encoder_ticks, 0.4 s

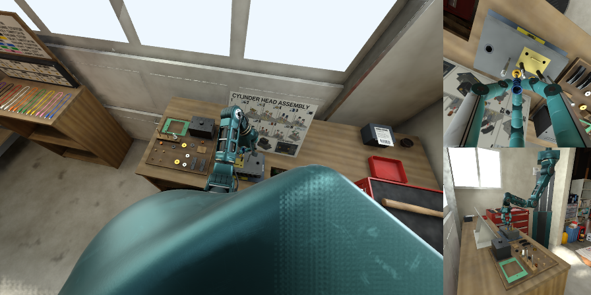R joints 49 24 86 -42 -108 -100, 308 -364 1002, 0 1 -100, 80 60 0, 16, tips 0 -17 153, 14 8 152, -14 8 153. Torso joints 837. Base. Head -39 61. Camera 80 -41 1714, 37 -30 -88, -63 -77 0
2601,2325,3025,1566,815,906,16,0,-17,153,14,8,152,-14,8,153,837,0,0,2048,1600,2746

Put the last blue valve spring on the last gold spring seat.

2601,2313,2960,1580,873,959,1,0,-12,151,10,5,150,-9,5,151,837,0,0,2048,1600,2746
